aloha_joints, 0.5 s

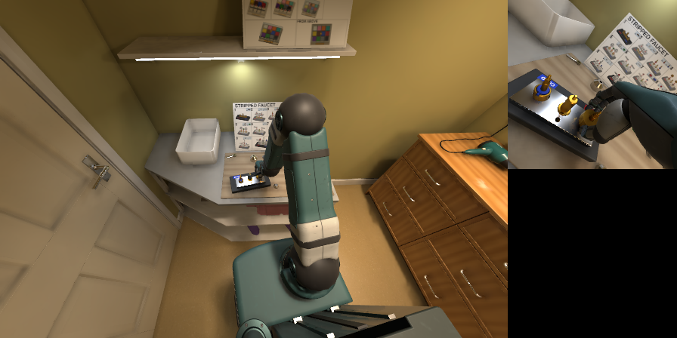R joints 0 36 128 -22 5, 542 16 73, 1 6 -100, 100 -8 1, 28, tips 15 26 124, 24 68 125, 6 70 125. Torso joints 655. Base. Head -12 52. Camera 14 157 821, 61 -13 -78, -21 -98 0
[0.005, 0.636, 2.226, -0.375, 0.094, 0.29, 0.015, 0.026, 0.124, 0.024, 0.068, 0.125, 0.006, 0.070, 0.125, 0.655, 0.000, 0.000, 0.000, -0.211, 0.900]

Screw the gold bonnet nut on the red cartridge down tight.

[0.048, 0.781, 2.378, -0.945, 0.949, 0.14, 0.016, 0.039, 0.120, 0.023, 0.060, 0.123, 0.006, 0.062, 0.123, 0.655, 0.000, 0.000, 0.000, -0.211, 0.900]
